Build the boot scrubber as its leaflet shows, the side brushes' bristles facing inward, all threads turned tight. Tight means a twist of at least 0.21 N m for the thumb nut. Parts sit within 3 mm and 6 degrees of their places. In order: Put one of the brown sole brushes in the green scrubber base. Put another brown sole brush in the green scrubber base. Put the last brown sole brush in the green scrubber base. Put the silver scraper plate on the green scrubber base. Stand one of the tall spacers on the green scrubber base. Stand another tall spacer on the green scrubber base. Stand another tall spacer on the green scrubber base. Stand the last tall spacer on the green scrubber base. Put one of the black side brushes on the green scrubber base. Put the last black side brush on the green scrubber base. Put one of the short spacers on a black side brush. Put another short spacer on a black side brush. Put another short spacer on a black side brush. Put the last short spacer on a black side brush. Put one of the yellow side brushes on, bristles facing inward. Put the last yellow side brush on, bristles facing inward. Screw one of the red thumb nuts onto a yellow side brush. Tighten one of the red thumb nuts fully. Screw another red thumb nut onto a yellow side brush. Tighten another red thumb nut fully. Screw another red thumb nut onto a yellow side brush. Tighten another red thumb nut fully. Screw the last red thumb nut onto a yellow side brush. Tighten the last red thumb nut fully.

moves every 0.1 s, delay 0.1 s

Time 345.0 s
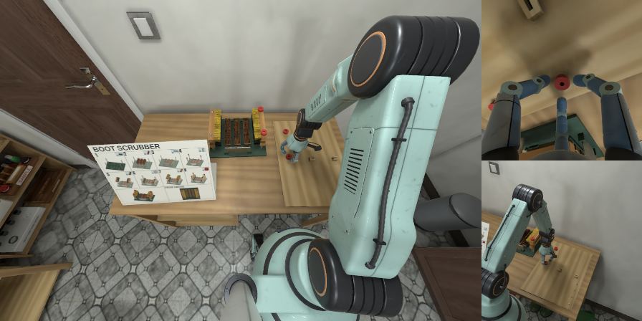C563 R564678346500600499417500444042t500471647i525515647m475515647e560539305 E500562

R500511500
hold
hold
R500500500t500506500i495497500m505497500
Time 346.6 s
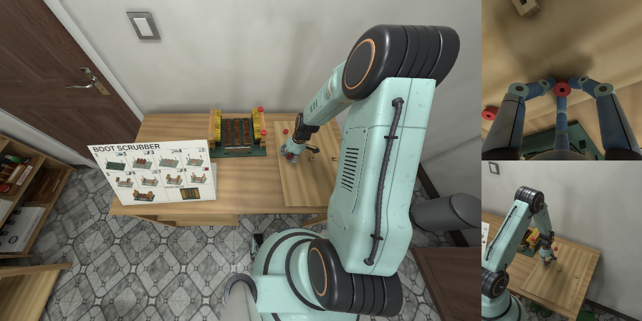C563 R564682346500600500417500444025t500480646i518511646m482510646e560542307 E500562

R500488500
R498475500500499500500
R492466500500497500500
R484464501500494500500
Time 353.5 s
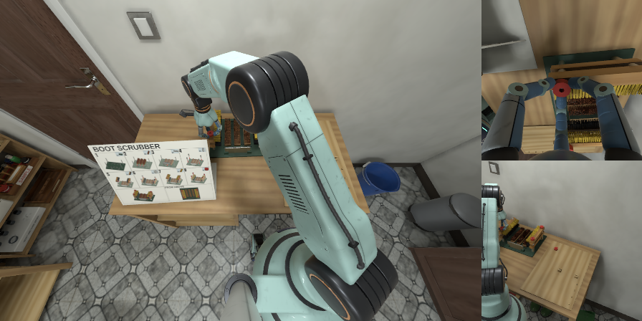C563 R466653360501600499563500577025t500480646i518510646m481510646e511548300 E500562

R499501501501559500500
R499501501501558500500
R500501501500558500500
R500501501500558500500
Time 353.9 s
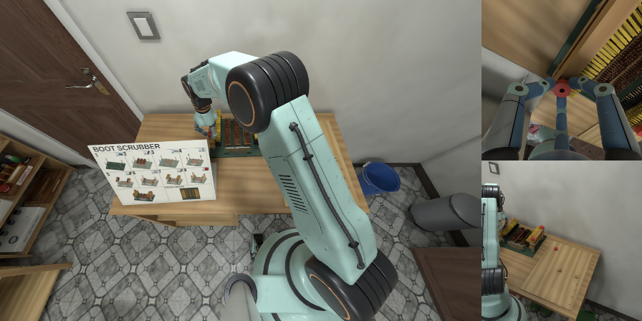C563 R466653360501600500600499500025t500480646i518511646m481510647e511548299 E500562

R500501500501553500500
R500501500501534500500
R500501500500512500500
hold
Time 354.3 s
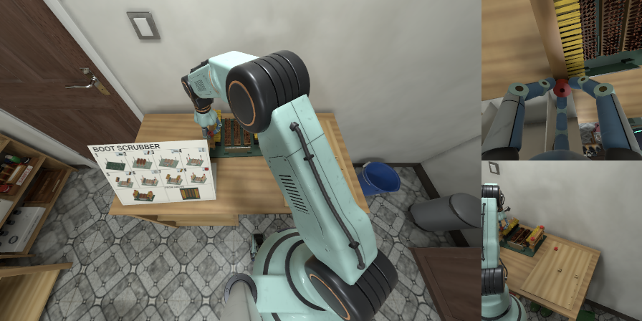C563 R466653360501600500575499434025t500480646i518511646m482511646e511548299 E500562

R500501500500500500500
hold
Rt500504499i495497498m506497497
Rt500501499i498499499m502499499
Rt500499500i501501500m499501500
Rt500497500i503502500m497502500
Rt500495500i504503500m496502500
Rt500494500i504502500m496502500
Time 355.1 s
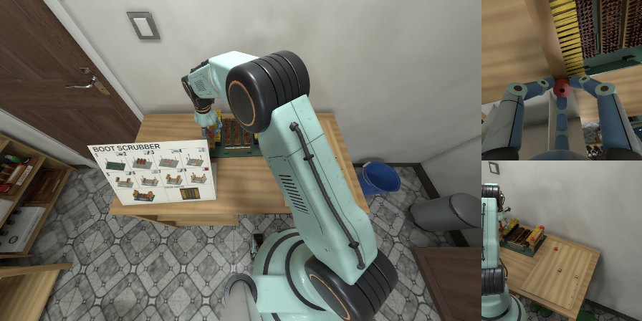C563 R466653360501600500574499432030t500478646i520512646m480512646e511548299 E500562

Rt500496500
hold
R500499501500496500500
R500499500500475500500
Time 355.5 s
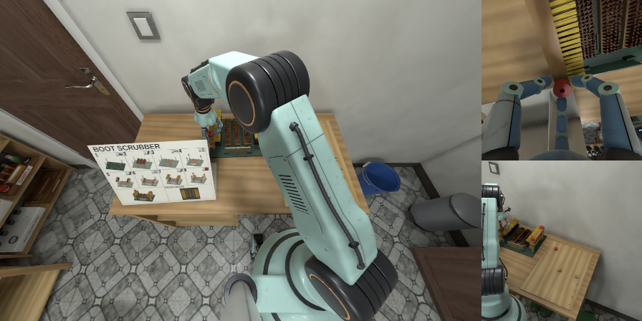C563 R466653360501600500574499433038t500473646i523514647m476514646e511548299 E500562

R500500500500453500500
R500500500500444500500
R500500500500441500500
R500500500500441500500
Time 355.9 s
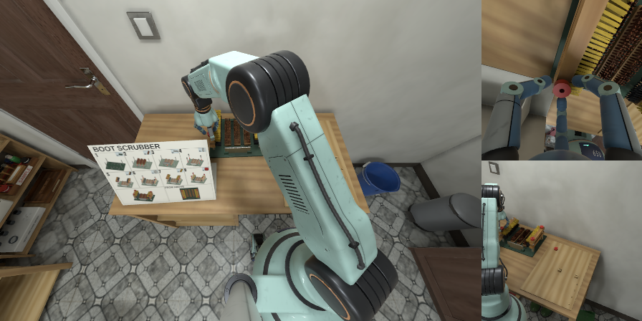C563 R466653360501600500600499496038t500473646i523514647m476514646e511548299 E500562

R500500500499440500500
R500499500499441500500
R500500500500442500500
R500500500500442500500
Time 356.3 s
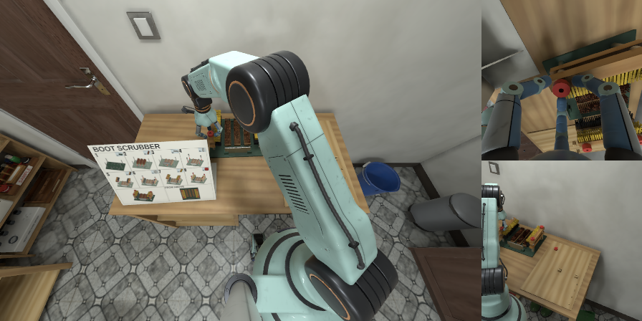C563 R466653360500600499565500576038t500473646i523514647m476514646e511548299 E500562

R500500499500440500500
R500499500500441500500
R500499500500441500500
R500500500500440500500
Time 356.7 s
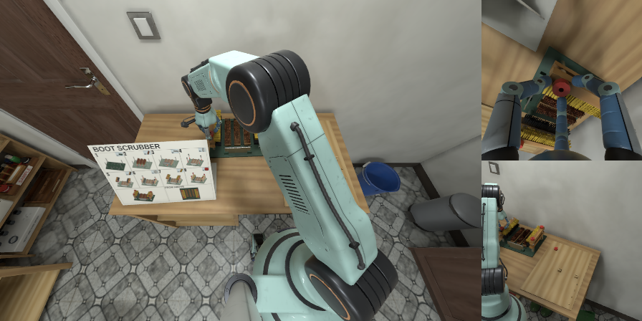C563 R466652360500600500482500598038t500473646i523514647m476514646e512547299 E500562

R500500500500441500500
R500500500500442500500
R500500500500442500500
R500500500500442500500
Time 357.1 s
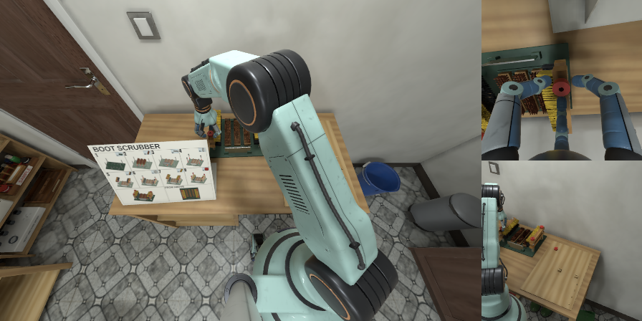C563 R466652360500600500412500547038t500473646i523514647m476514646e512547299 E500562

R500499500500441500500
R500499500500440500500
R500500500500441500500
R500500500501441500500
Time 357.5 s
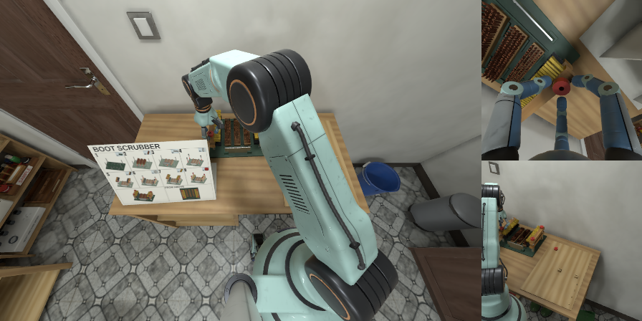C563 R466652360500600499408499460038t500473646i523514647m476514646e512547299 E500562

R500500500501441500500
R500499499500442499500
R500500500500442499500
R500500500501441500500
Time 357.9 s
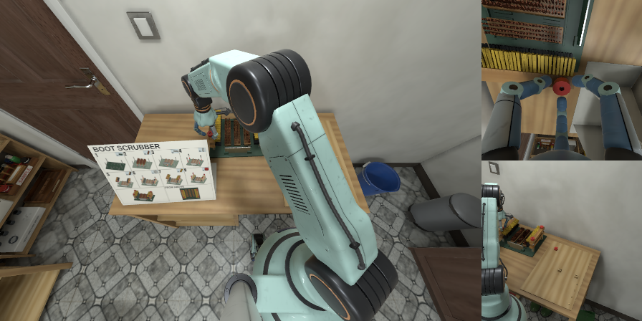C563 R466652360500600499474500403038t500473646i523514647m476514646e512547299 E500562

R500500500500445500500t500505500i496498500m504498500
R500499500500467500500
R500500500500488500500t500505500i496498500m504498500
Rt500505500i496497500m504498500
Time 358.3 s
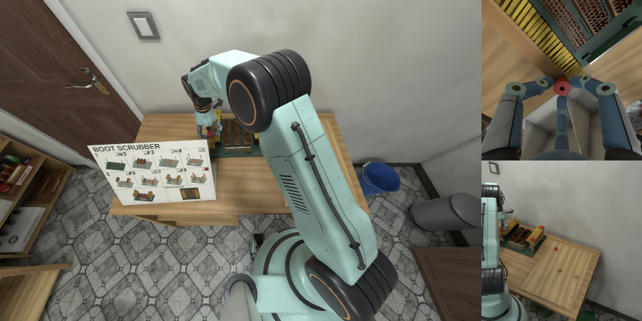C563 R466652360500600500537500407031t500477646i520512647m479512646e512547299 E500562

Rt500505500i496497500m504498500
Rt500499500i499500500m504498500
Rt500502499i497498499m502499499
Rt500506498i493496497m506496497
R500500500500504500500t500506498i494497497m504497498
R500500500500525500500t500505498
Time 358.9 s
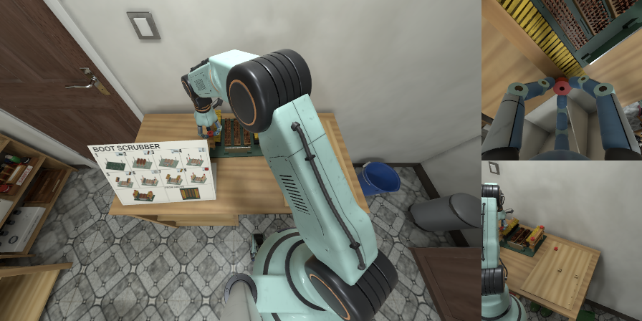C563 R466652360500600500538500407026t500479647i519511647m482510647e512547299 E500562

R500500500500547501500
R500500500500557501500i494497498m504497498
R500500500500560500500t500505498i494496497m505497497
R500500500499558500500t500506498i493496497m506496497
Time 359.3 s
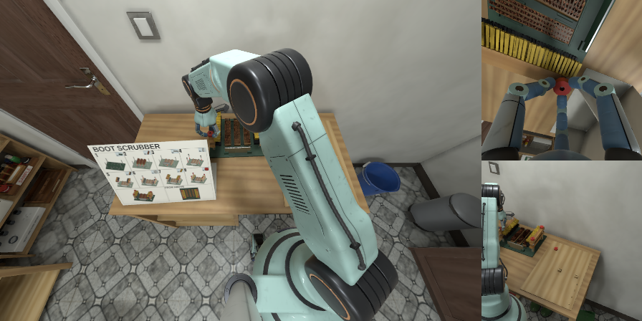C563 R466652360500600500479500402025t500480647i518510647m482511647e512547299 E500562

R500500499499558500500
R500500499500560500500
R499500499500560500500
R499500500500559500500
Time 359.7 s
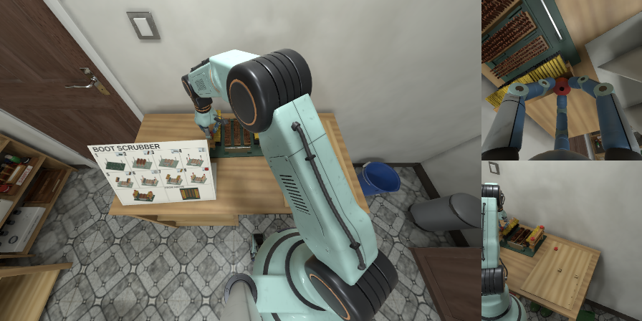C563 R467652360500600500410500455025t500480647i518510646m483510646e512547299 E500562

R500500500500559501500
R500500500500559501500
R499500500499559500500
R499500500499559500500
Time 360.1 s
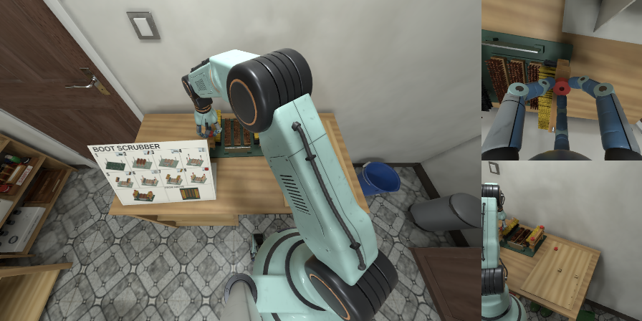C563 R467652360500600500410500543025t500480647i518510646m482510646e512547299 E500562

R499500500500559501500
R500500500500559501500
R499500500500559500500
R499500500500559500500
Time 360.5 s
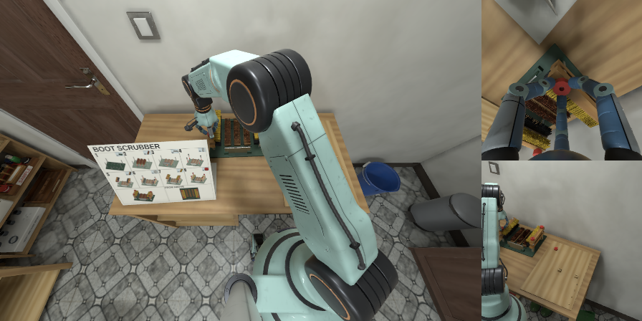C563 R467652360500600500476500597025t500480647i518510646m482510646e512547299 E500562

R499500500500559500500
R500500500500560501500
R500500500500560501500
R500500500500559500500
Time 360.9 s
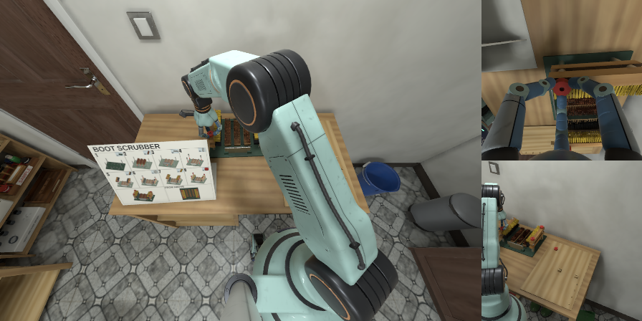C563 R466652360500600500561500579025t500480647i518510646m482511646e512547299 E500562

R500500500500558500500
R500500500500559500500
R500500500500559500500
R500500500500560500500
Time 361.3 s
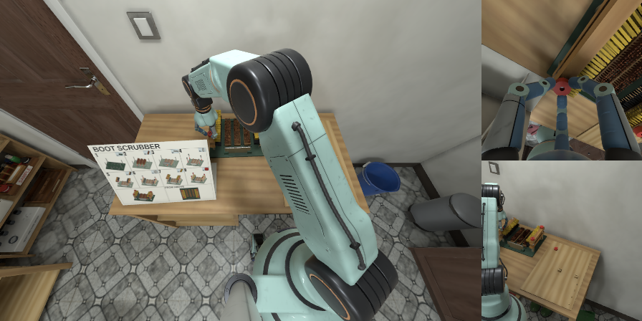C563 R467652360500600500600500501025t500480647i518510646m482511646e512547299 E500562

R500500500500554500500
R500500500500534500500t500506497m505495497
R500500500500512500500
hold
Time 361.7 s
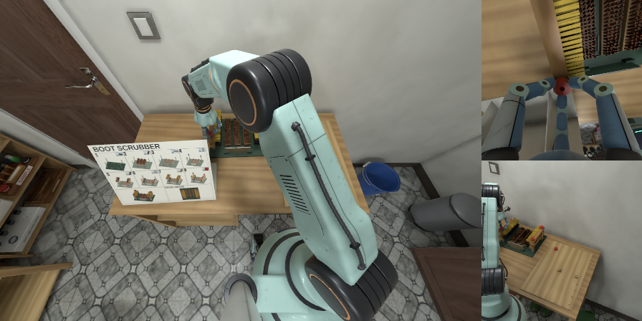C563 R466652360500600500574500433025t500480647i518510646m482511646e512547299 E500562

hold
Rt500503499i497498499m503498499
Rt500500501i500499500m501500500
Rt500498500i502501500m498501500
Rt500496500i504502500m496502500
Rt500494499i505503500m495503500
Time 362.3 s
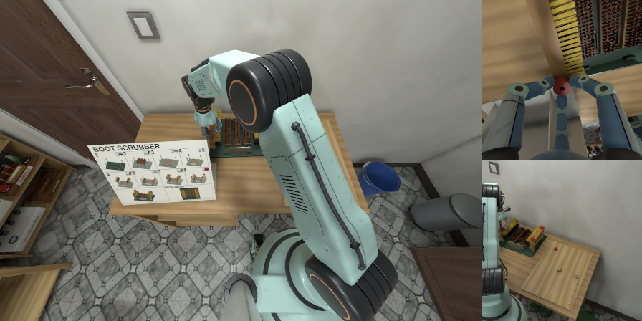C563 R466652360500600500573500432028t500478647i520511647m481511646e512547299 E500562

Ri503502500m496502500
hold
hold
R500500500500487500500
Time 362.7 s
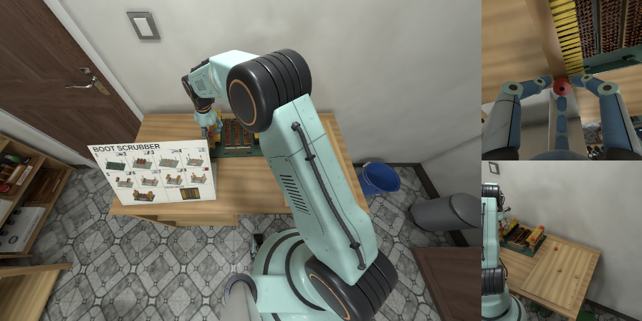C563 R466652360500600500573500432038t500473646i523513647m477513646e512547299 E500562

R500500500500463500500
R500500500500447500500
R500500500500441500500
R500500500500441500500
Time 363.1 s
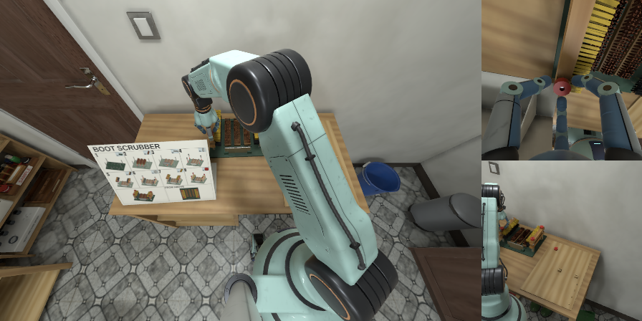C563 R466652360500600500599500485038t500473646i523513647m477514646e512547299 E500562

R500500500500441500500
R500500500500441500500
R500500500500441500500
R500500500501442500500
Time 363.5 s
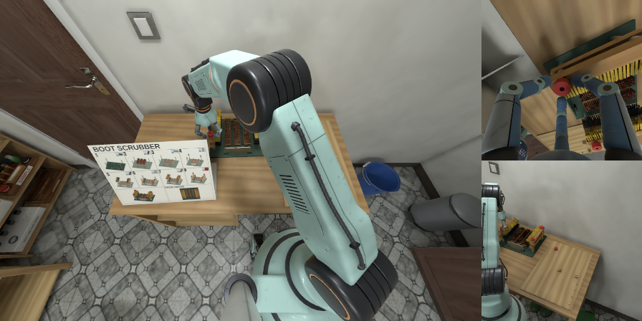C563 R466652360500600499573500568038t500473646i523513647m477514646e512547299 E500562

R500500500501442500500
R500500500500440500500
R500500500500441499500
R500500500500441500500
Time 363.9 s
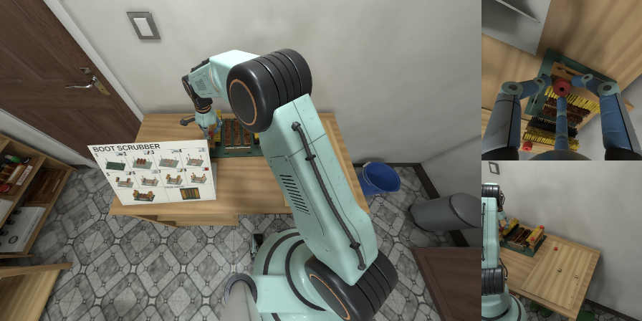C563 R466652360500600500492500600038t500473646i523513647m477514646e512547299 E500562

R500500500500441500500
R500500500500441500500
R500500500500441500500
R500500500501442499500
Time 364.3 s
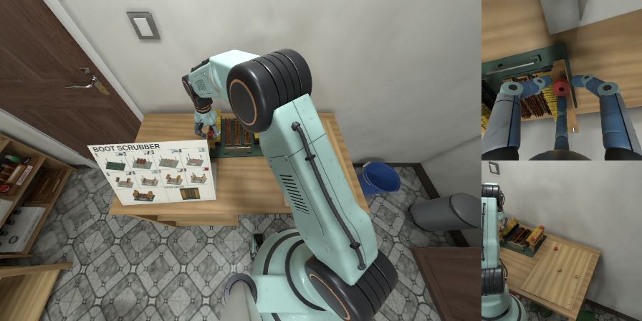C563 R466652360500600499417500556038t500473646i523513647m477514646e512547299 E500562

R500500500501442499500
R500500500500440500500
R500500500500441500500
R500500500500442500500
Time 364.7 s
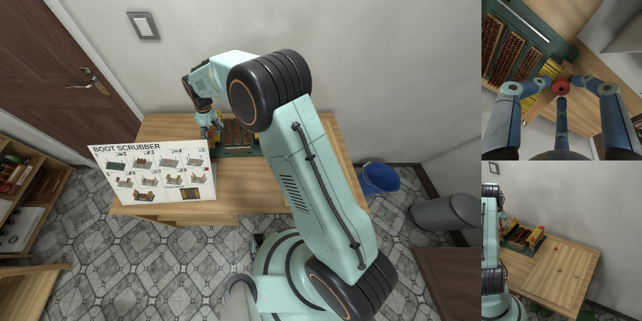C563 R467652360500600500404500470038t500473646i523513647m477513646e512547299 E500562

R500500500500441500500
R500500500501441500500
R500500500501442500500
R500500500501441499500
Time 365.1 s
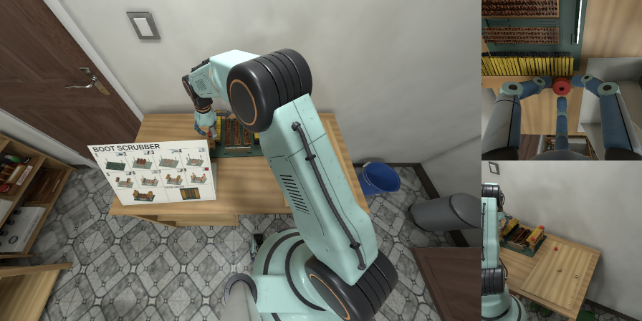C563 R466652360500600500464500407038t500473646i523513647m477513646e512547299 E500562

R500500500500441499500
R500500500500454500500t500504500i495497500m504498500
R500500500500478500500
R500500500t500504500i495497500m504498500
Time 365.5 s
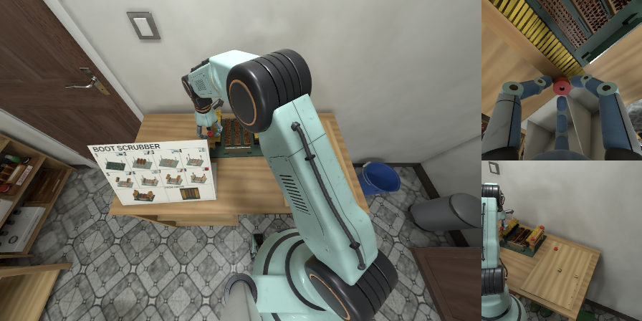C563 R467652360500600500536500407034t500475646i521512647m478513646e512547299 E500562

Rt500504500i495497499m504498500
Rt500504500i499500499m504498500
Rt500504500m504498500
Rt500501499i497498498m502499499
Rt500503498i493496497m504497497
R500500500500513500500m504497498
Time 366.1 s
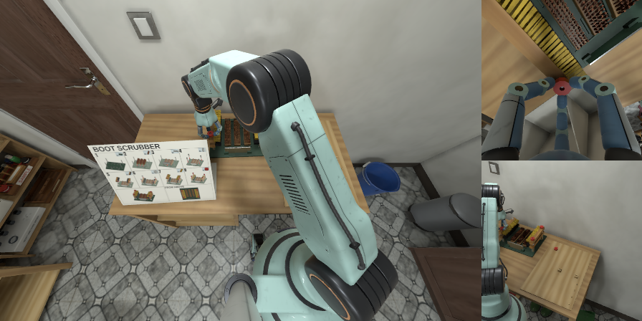C563 R466652360500600500537500407026t500479647i519511647m482511647e512547299 E500562

R500500500500537500500t500503499i494496498
R500500500500554501500i494497498
R500500500500558501500m504497498
R500500500500559500500t500504499i493497498
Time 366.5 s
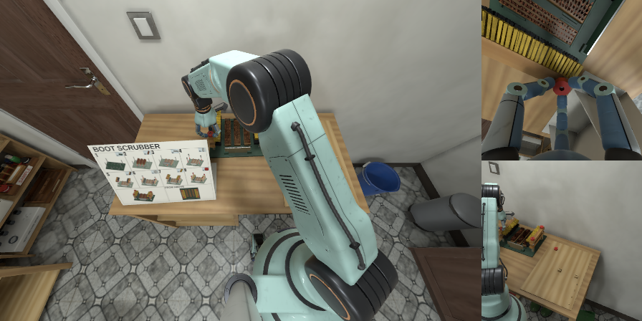C563 R466652360500600500490500401025t500479646i519510646m483511646e512547299 E500562

R500500500499559500500t500505498i492497497m505496497
R500500500499559500500
R500500500500559500500
R500500500500559500500
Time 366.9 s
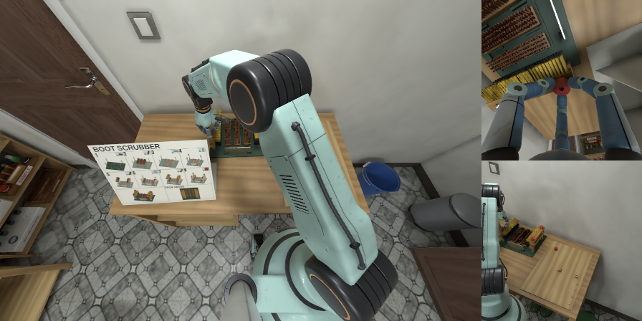C563 R467652360500600500416500445025t500479646i518510646m483510646e512547299 E500562

R500500500500558500500
R500500500500559500500
R500500500500560501500
R500500500500560501500
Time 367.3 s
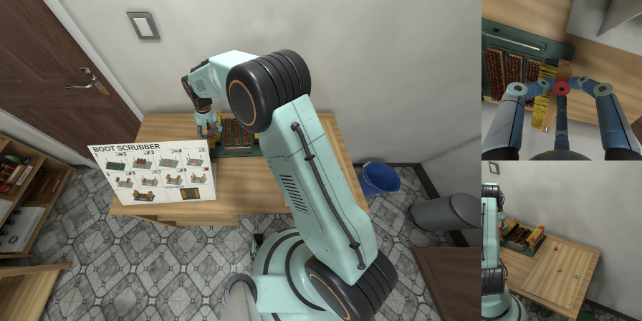C563 R467653360500600500405500531025t500479646i518510646m482510646e512547299 E500562

R500500500499559501500
R499500500499558500500
R500500500500560500500
R500500500500560500500
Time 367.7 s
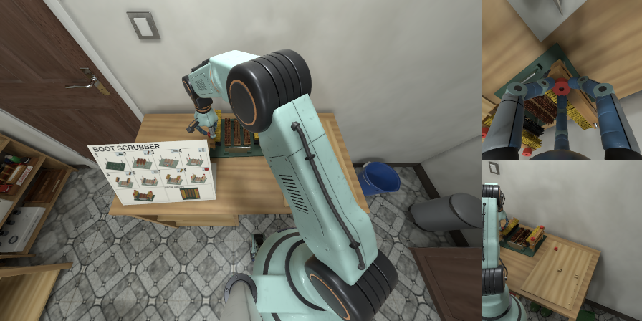C563 R466653360500600499465501594025t500479646i518510646m482510646e512547299 E500562

R500500500500558500500
R500500500500558500500
R499500499500559501500
R499500500500559501500
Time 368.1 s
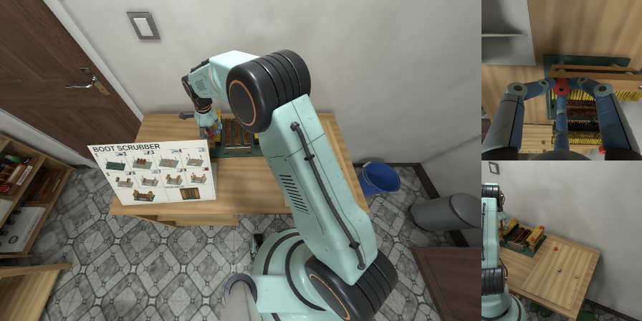C563 R467653360500600500552500585025t500479646i517510646m482510646e512547299 E500562

R500500500500558500500
R500500500500558500500
R499500500500559500500
R499500500500559500500
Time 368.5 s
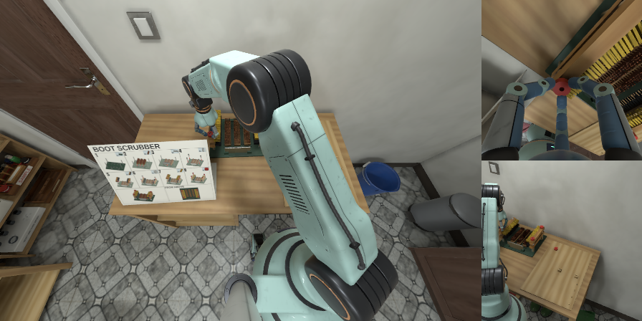C563 R467653360500600500599500513025t500480646i517510646m482511646e512547299 E500562

R500500500500559500500
R500500500500547500500
R499500500500523500500
Rt500503499i494496498m505497498
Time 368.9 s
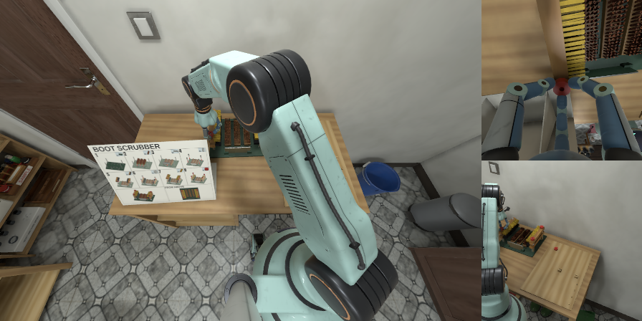C563 R467653360500600500577500436025t500480646i518510646m482511646e512547299 E500562

Ri495497498
Ri494496498
R500500500t500502499i497498499m503498499
Rt500500499i499500500m500499500
Rt500498500i502501500m498501500
Rt500496500i503502500m496502500
Ri503502500
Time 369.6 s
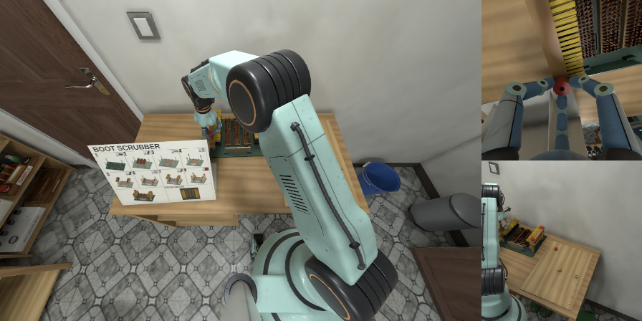C563 R466653360500600500574500432028t500478646i520511647m481512646e512547299 E500562

Ri503502500
Rt500498500m498501500
Rt500498501
R500500500500487500500
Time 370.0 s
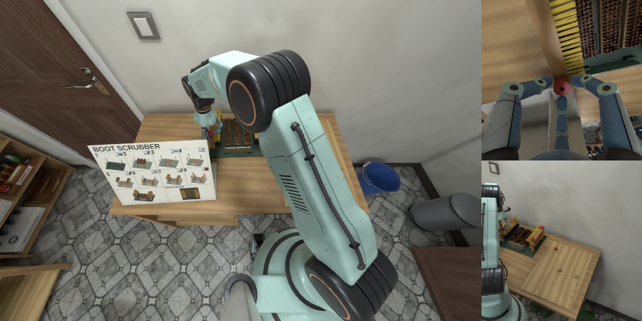C563 R466653360500600500574500432036t500474646i523513647m478513646e512547299 E500562

R500500500500463500500
R500500500500446500500
R500500500500442500500
R500500500500442500500
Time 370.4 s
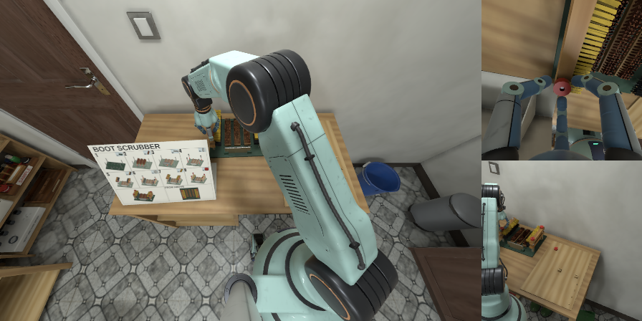C563 R466653360500600500599500485037t500473647i523513647m477514646e512547299 E500562

R500500500500440500500m499500501
R500500500500441500500
R500500500500442500500
R500500500500442500500
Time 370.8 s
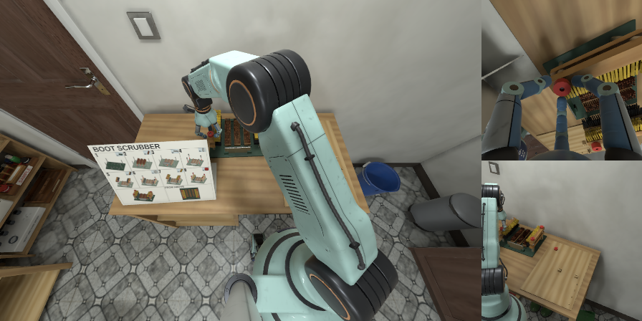C563 R466653360500600500573500568038t500473647i523513647m476514647e512547299 E500562

R500500500500441500500
R500500500500442500500
R500500500500441500500
R500500500500442500500
